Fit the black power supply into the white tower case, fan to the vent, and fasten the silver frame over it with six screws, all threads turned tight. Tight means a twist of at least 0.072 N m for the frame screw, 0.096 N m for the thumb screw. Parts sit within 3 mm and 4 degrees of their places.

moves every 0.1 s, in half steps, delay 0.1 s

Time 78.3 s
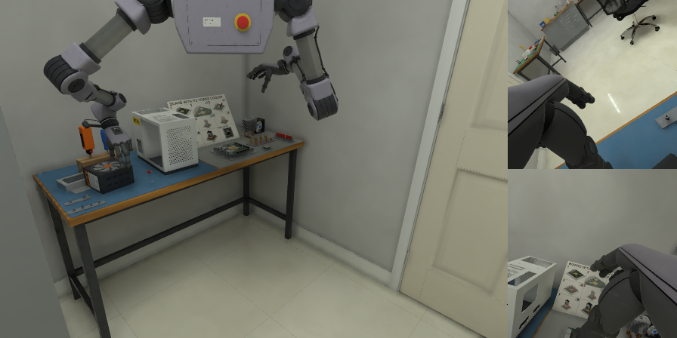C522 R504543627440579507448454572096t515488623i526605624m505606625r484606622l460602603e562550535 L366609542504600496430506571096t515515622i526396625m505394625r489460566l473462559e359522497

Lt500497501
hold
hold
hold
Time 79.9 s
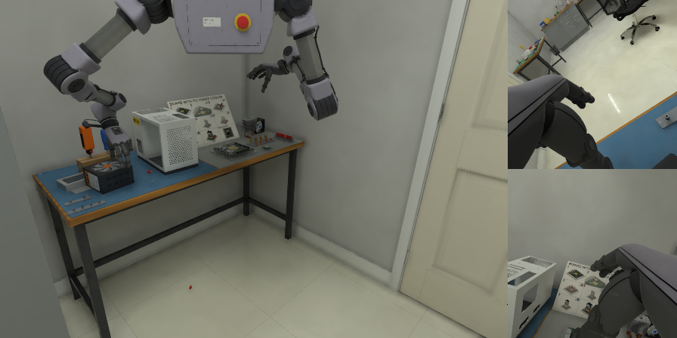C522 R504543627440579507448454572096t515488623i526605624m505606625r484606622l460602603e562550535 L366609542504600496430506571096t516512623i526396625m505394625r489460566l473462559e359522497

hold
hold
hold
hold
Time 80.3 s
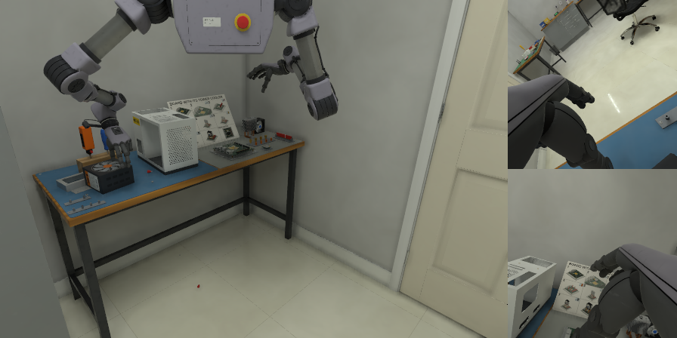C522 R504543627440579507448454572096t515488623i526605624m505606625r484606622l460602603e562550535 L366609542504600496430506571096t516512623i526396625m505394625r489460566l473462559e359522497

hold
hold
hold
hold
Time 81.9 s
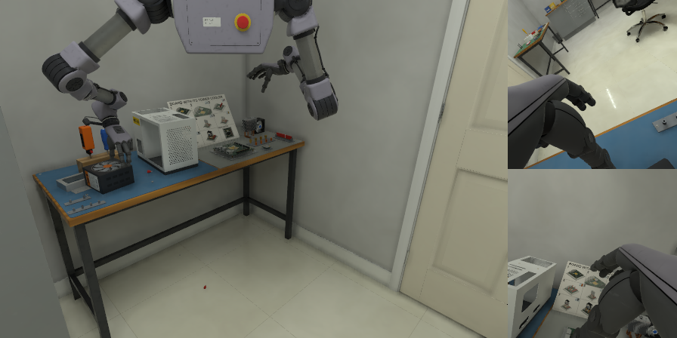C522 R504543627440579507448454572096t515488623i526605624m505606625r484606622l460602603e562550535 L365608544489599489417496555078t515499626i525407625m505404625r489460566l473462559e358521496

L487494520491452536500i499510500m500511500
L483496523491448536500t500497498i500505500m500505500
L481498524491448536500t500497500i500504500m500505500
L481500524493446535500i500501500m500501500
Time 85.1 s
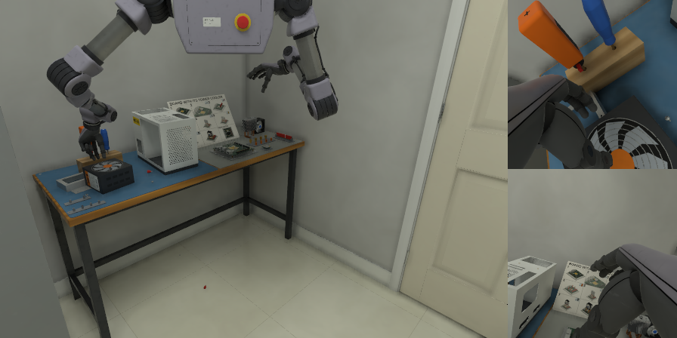C522 R504543627440579507448454572096t515488623i526605624m505606625r484606622l460602603e562550535 L332616573524595482577470443061t515491624i524415625m505415626r489460566l473462560e361524496

hold
L498500501500498500500
hold
hold
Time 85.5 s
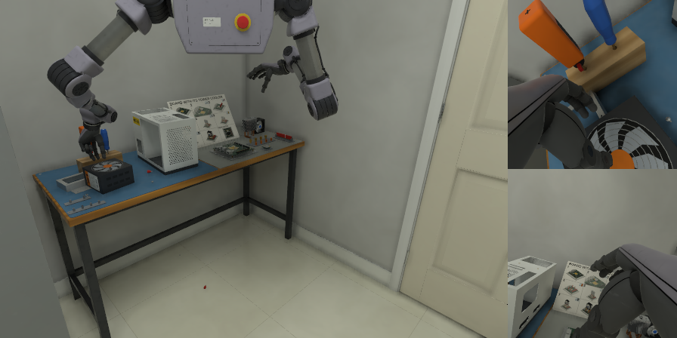C522 R504543627440579507448454572096t515488623i526605624m505606625r484606622l460602603e562550535 L332616572524596482577471444061t515491624i524415625m505415626r489460566l473462560e361524496

hold
L502510501500502500500
L502522501
L504528501
L504528501
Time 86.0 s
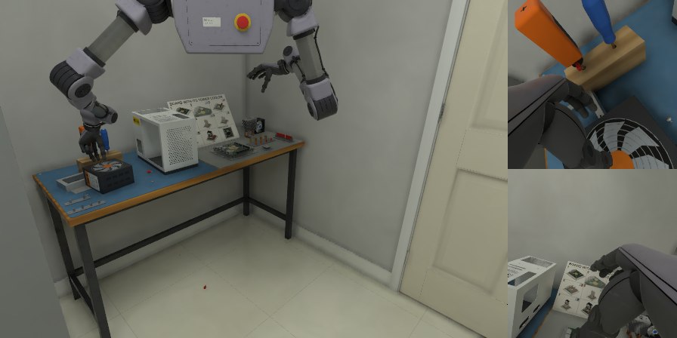C522 R504543627440579507448454572096t515488623i526605624m505606625r484606622l460602603e562550535 L332619573524596482577470443061t515491624i524415625m505415626r489460566l473462560e364528497

L506522498500502500500
L507516496
L507508494
L507502494
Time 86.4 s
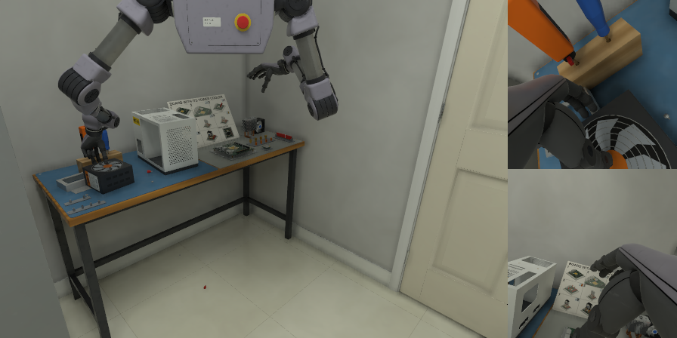C522 R504543627440579507448454572096t515488623i526605624m505606625r484606622l460602603e562550535 L334623572523596482576470442061t515491624i524415625m505415626r489460566l473462560e367531498

L507500494
L507500496
hold
L503500497
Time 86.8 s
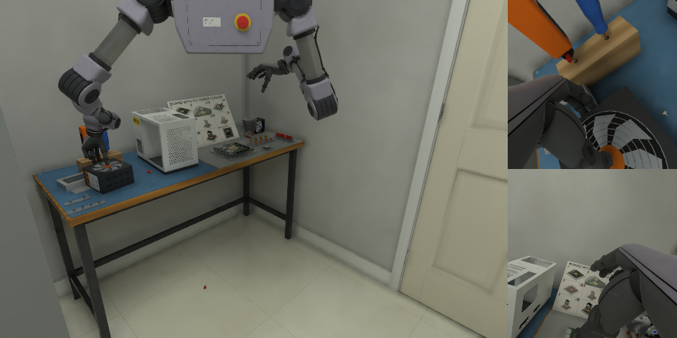C522 R503543627439579507448454572096t515488623i526605624m505606625r484606622l460602603e562550535 L335623571523596482576471442061t515491624i524415625m505414626r489460566l473462560e367531497

L503498497502500499500m500501499
L505496497503500503500
L507494494503500505500i500502500
L511492493506500507500m500502500
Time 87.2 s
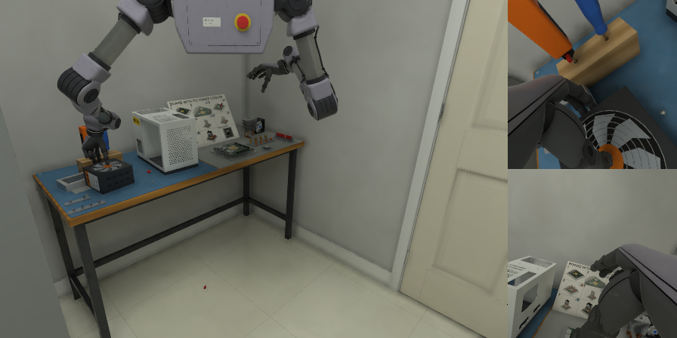C522 R503543627439579507448454572096t515488623i526605624m505606625r484606622l460602603e562550535 L335622571522596483577473442063t515491624i524413625m505413625r489460566l473462560e367530495

L510492491506500509500m500503500
L511492489506500509500i500504501m500504500
L513490488508498508500i500505501m500505500
L515488488509498510500i499506500
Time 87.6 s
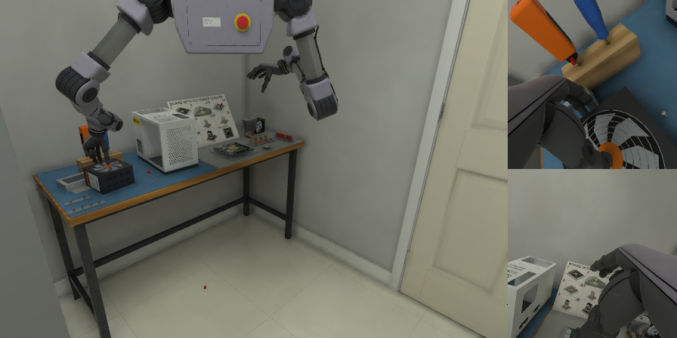C522 R503543627439579507448454572096t515488623i526605624m505606625r484606622l460602603e562550535 L337620570515598489578481441063t515491624i524413626m505413625r489460566l473462560e369528490

L517490487509500512500m500505499
L519490487510500514500
L517490485510500514500i500499500m500502500
L515488488512500513500i500497500m500498501
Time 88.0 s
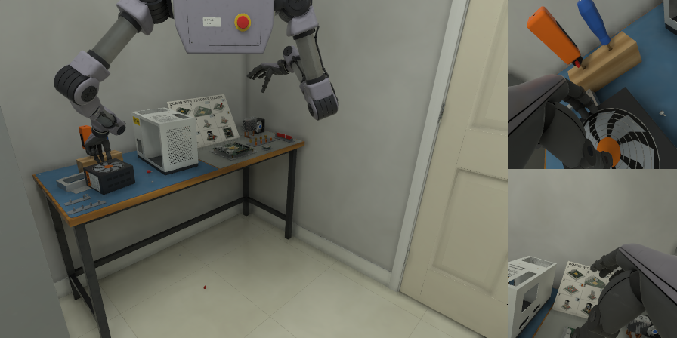C522 R504543627440579507448454572096t515488623i526605624m505606625r484606622l460602603e562550535 L340617567505600495580493440058t515491624i524418625m505418625r489460566l473462560e372528484

L514490490511500511500
L515490488510500514500m500498500
L515490488510500514500
L517492487510500514500
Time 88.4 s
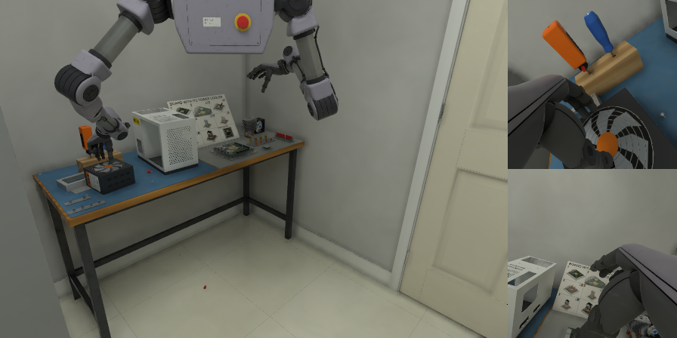C522 R503543627440579507448454572096t515488623i526605624m505606625r484606622l460602603e562550535 L342615565497600502580504440061t515491624i524415625m505415625r489460566l473462560e376527479

L517494487511500511500
L517494487511500511500
L515494488509500512500
L515494488509500512500
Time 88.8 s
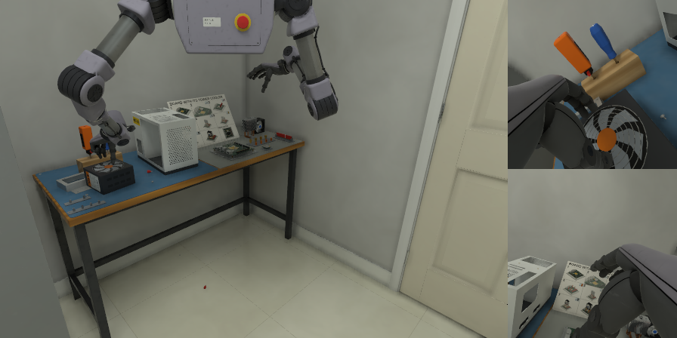C522 R503543627440579507448454572096t515488623i526605624m505606625r484606622l460602603e562550535 L346614563487599510579517441061t515491624i524415625m505415625r489460566l473462560e381527475

L513496488509500510500
L512496491509500510500
L511496493506500509500
L511498493506502507500
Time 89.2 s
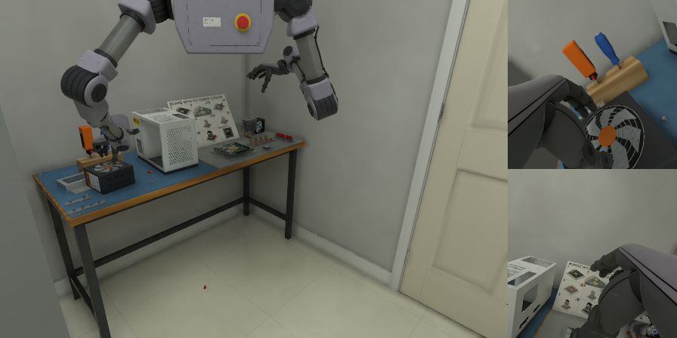C522 R504543627440579507448454572096t515488623i526605624m505606625r484606622l460602603e562550535 L348612561479597516577526442061t515491624i524415625m505415625r489460566l473462560e385527473

L507498494
L503500495503500503500
hold
hold
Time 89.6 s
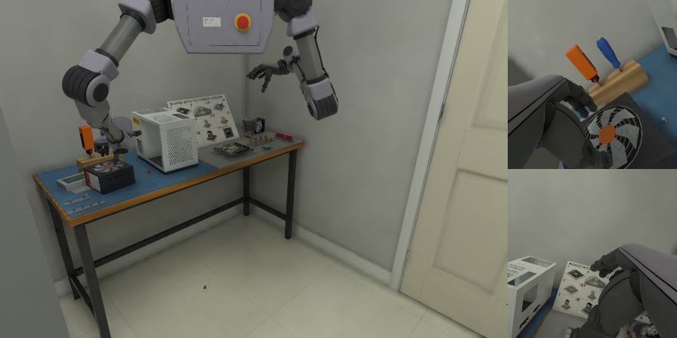C522 R504543627440579507448454572096t515488623i526605624m505606625r484606622l460602603e562550535 L349612560477596518576529442061t515491624i524415625m505415625r489460566l473462560e386527472

hold
L500498500
hold
Lt516494501i501490499m500496501r500500501
Lt543469494i503472494m500481501r500499518l500501506
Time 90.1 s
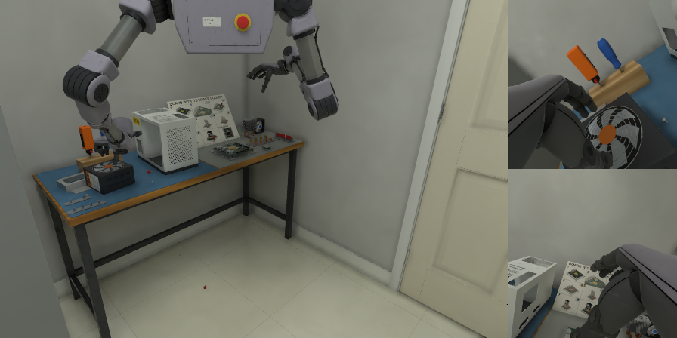C522 R504543627440579507448454572096t515488623i526605624m505606625r484606622l460602603e562550535 L349612560477596518576529442061t516491624i524415625m505415625r489460566l473462560e385527472

Lt553445478i505456483m500458495r499477546l499492528
Lt535429460i505456475m500444481r494426547l492456543
Lt499434457i503474483m500454477r491400512l484420520
Lt485458472r493422484l485430499
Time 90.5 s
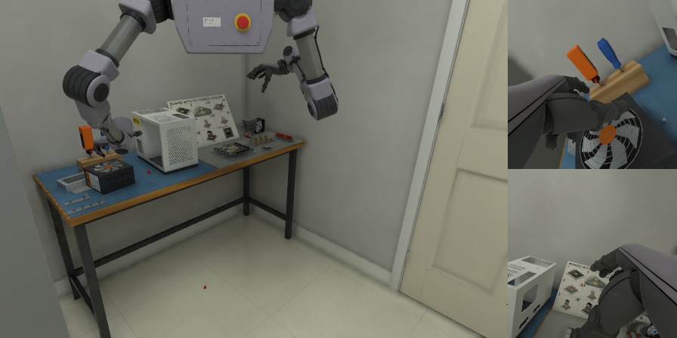C522 R504543627440579507448454572096t515488623i526605624m505606625r484606622l460602603e562550535 L349612560477596518576529442043t573416587i530362603m505355611r484391620l465420605e385527472

Lt488484489i501495494m500495494r497475487l492463485
Lt492496500i500501500m500507506r500498498l498490492
Lt493506509i499509508m500555522r503528516l501503502
Lt487513514i497523518m500599498r507577507l509542514
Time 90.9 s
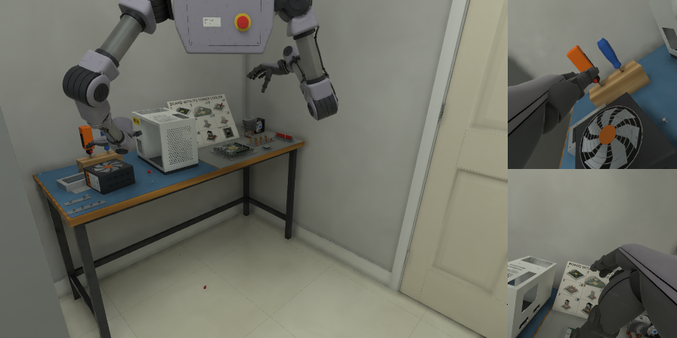C522 R504543627440579507448454572096t515488623i526605624m505606625r484606622l460602603e562550535 L349612560477596518576529442022t559401580i530363603m505365617r481369610l457383591e385527472

Lt479518514i497526518m500596455r508596467l516576493
Lt477514508m500552440r505567442l514570461
Lt485512503i500504502r501521449l506535454
Lt494511500i500503501m500500487l501507474
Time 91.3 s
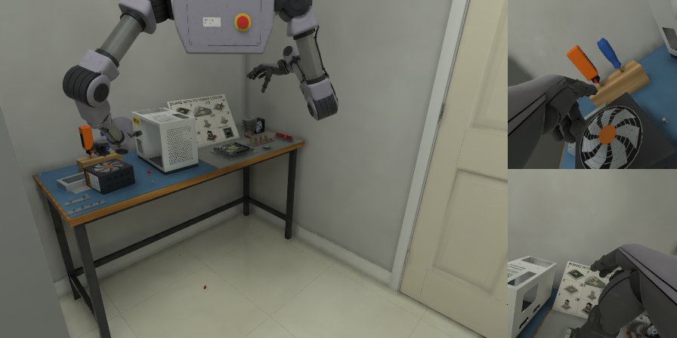C522 R504543627440579507448454572096t515488623i526605624m505606625r484606622l460602603e562550535 L349612560477596518576529442000t537411596i527387620m505460571r489464572l473463572e385527472

Lt498509499i500503501m500500496r500498493l500500493
L500500500498500501500t498509496i500504502l500500496
L501496502491502505500t499507498r500500499
L501492504484504508500t499504499
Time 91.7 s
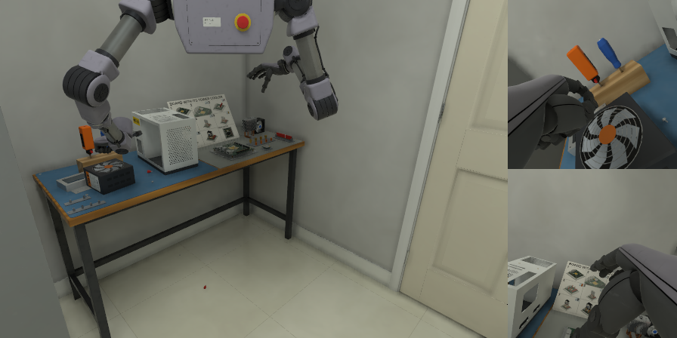C522 R503543627440579507448454572096t515488623i526605624m505606625r484606622l460602603e562550535 L349612560476596517576529442000t533419596i527389621m505460564r489462559l473464556e386527472

L502486506471506514500l500500499
L502480508460510519500
L503478510449514520500t500501500
L503480510443514517500
